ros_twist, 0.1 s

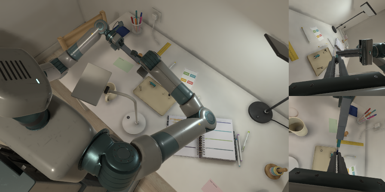R 583 -32 204, 36 24 -90, 93 -20 32, 6. L 592 43 225, -8 -92 -38, -33 -34 88, 12. Base. Camera 61 -329 1120, 37 22 -90, 53 -85 1

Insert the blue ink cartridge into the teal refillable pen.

right_twist: {linear: {x: 0.002, y: 0.020, z: 0.006}, angular: {x: 0.00, y: 0.00, z: 0.00}}
right_gripper: {position: 0.000}
left_twist: {linear: {x: 0.000, y: 0.000, z: 0.000}, angular: {x: 0.00, y: 0.00, z: 0.00}}
left_gripper: {position: 0.000}
cmd_vel: {linear: {x: 0.000, y: 0.000}, angular: {z: 0.00}}
